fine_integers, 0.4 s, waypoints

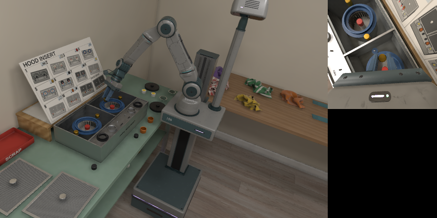R 280 -459 992, 47 -19 -86, -39 -92 -1, 24. Base. Camera 1362 277 1834, -79 -26 -56, -41 90 16
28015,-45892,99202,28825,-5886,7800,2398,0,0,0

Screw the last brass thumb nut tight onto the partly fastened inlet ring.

32226,-43988,96701,29121,-5135,7953,11,0,-7,1
